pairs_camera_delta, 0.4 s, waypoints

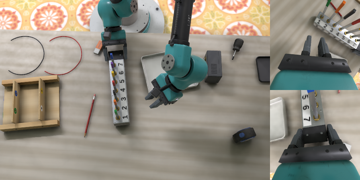R -77 -135 1230, 10 96 25, -100 10 0, 67. L 62 38 1060, -60 56 57, -47 -83 31, 24. Camera 1140, -3 -33 -94

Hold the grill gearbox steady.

R: position x=-1 y=+1 z=+0 rotation rx=+0.0 ry=-0.1 rz=-0.5 grip=-17
